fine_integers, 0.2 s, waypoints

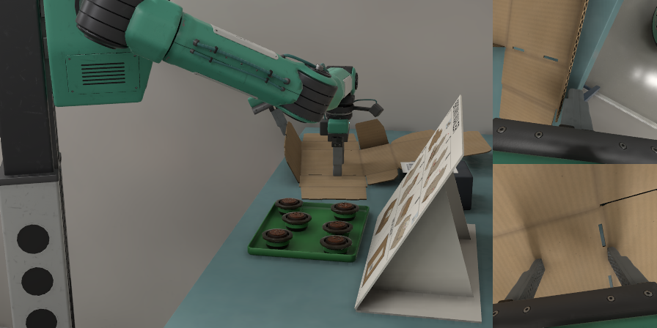R 593 108 895, 0 0 -100, -33 -94 0, 91. L 517 350 927, 37 -27 -89, -89 16 -42, 0. Base. Camera 38 -1740 1475, 17 94 -29, 98 -18 -2
59348,10798,89475,30955,-5328,49,9092,51662,35013,92694,-18362,23011,-6876,0,0,0,0

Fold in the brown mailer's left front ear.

59372,10538,87283,30992,-5480,54,9100,52377,36610,91394,-17933,21977,-8606,0,-3,7,5
